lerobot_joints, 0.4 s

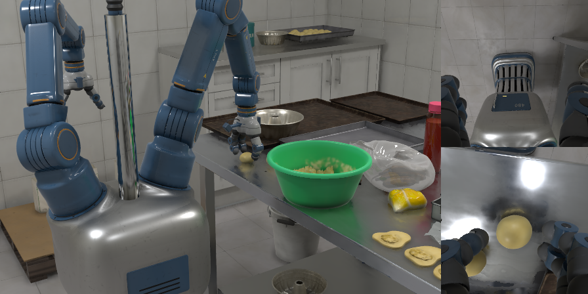R joints 39 -5 -28 137 -20 30 -55, 125 -456 40, 0 0 -100, 100 6 0, 58, tips 0 -41 116, 15 40 117, -16 39 117. L joints -49 36 -24 90 -4 66 120, 447 -30 177, 0 0 -100, 0 -100 0, 115, tips 0 72 116, 15 -71 117, -15 -71 117. Torso joints 94. Camera -1323 494 638, 82 -48 -32, -51 -86 -2
{"right_j1.pos": 38.9, "right_j2.pos": -4.8, "right_j3.pos": -28.4, "right_j4.pos": 136.8, "right_j5.pos": -20.0, "right_j6.pos": 30.5, "right_j7.pos": -55.1, "right_grip.pos": 50, "right_thumb_x.pos": 0.0, "right_thumb_y.pos": -40.7, "right_thumb_z.pos": 115.9, "right_index_x.pos": 15.2, "right_index_y.pos": 39.6, "right_index_z.pos": 117.2, "right_middle_x.pos": -15.5, "right_middle_y.pos": 39.3, "right_middle_z.pos": 117.1, "left_j1.pos": -48.5, "left_j2.pos": 36.0, "left_j3.pos": -24.0, "left_j4.pos": 89.8, "left_j5.pos": -4.2, "left_j6.pos": 66.3, "left_j7.pos": 119.6, "left_grip.pos": 100, "left_thumb_x.pos": 0.0, "left_thumb_y.pos": 72.0, "left_thumb_z.pos": 115.6, "left_index_x.pos": 15.2, "left_index_y.pos": -70.6, "left_index_z.pos": 117.3, "left_middle_x.pos": -15.2, "left_middle_y.pos": -70.6, "left_middle_z.pos": 117.3, "t1.pos": 93.6}

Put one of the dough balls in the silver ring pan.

{"right_j1.pos": 39.2, "right_j2.pos": -1.1, "right_j3.pos": -29.6, "right_j4.pos": 137.4, "right_j5.pos": -18.0, "right_j6.pos": 25.9, "right_j7.pos": -57.1, "right_grip.pos": 36, "right_thumb_x.pos": 0.0, "right_thumb_y.pos": -32.4, "right_thumb_z.pos": 116.0, "right_index_x.pos": 15.2, "right_index_y.pos": 31.7, "right_index_z.pos": 117.3, "right_middle_x.pos": -15.5, "right_middle_y.pos": 32.5, "right_middle_z.pos": 117.2, "left_j1.pos": -48.6, "left_j2.pos": 36.0, "left_j3.pos": -24.0, "left_j4.pos": 89.6, "left_j5.pos": -4.2, "left_j6.pos": 66.3, "left_j7.pos": 119.6, "left_grip.pos": 100, "left_thumb_x.pos": 0.0, "left_thumb_y.pos": 72.0, "left_thumb_z.pos": 115.6, "left_index_x.pos": 15.2, "left_index_y.pos": -70.6, "left_index_z.pos": 117.3, "left_middle_x.pos": -15.2, "left_middle_y.pos": -70.6, "left_middle_z.pos": 117.3, "t1.pos": 93.6}
